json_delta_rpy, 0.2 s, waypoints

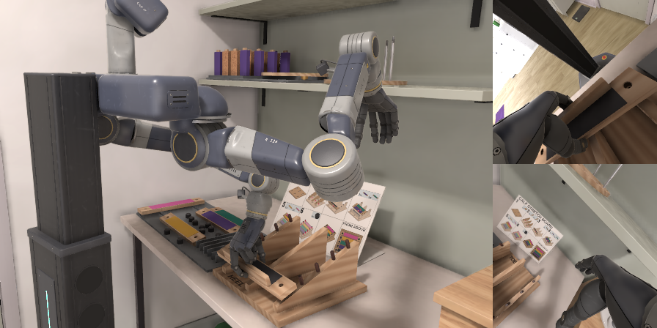R 430 -427 453, 0 0 -100, 100 0 0, 96, tips 15 -12 123, 21 106 124, 4 106 125, -13 107 122, -28 104 102. L 297 -182 90, 26 -22 -94, 92 -23 30, 49, tips 15 -13 125, 23 -77 125, 6 -77 126, -10 -43 56, -22 -41 51. Base. Camera -504 -848 604, 74 64 -21, 66 -75 2

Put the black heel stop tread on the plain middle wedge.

{"right": {"position": {"x": -0.4, "y": 0.0, "z": -0.4}, "rotation": {"roll": -0.1, "pitch": -0.1, "yaw": 0.0}}, "left": {"position": {"x": 8.3, "y": -3.4, "z": -20.0}, "grip": 0.35, "thumb": {"thumb_x": 1.4, "thumb_y": -17.7, "thumb_z": -2.2}, "index": {"index_x": -0.6, "index_y": 8.1, "index_z": -1.0}, "middle": {"middle_x": 0.5, "middle_y": 7.2, "middle_z": -1.9}, "ring": {"ring_x": 0.5, "ring_y": 1.2, "ring_z": 0.8}, "little": {"little_x": 0.5, "little_y": 0.2, "little_z": 0.6}}, "base": {"forward": -0.1, "left": 0.3, "turn_left": 0.0}}
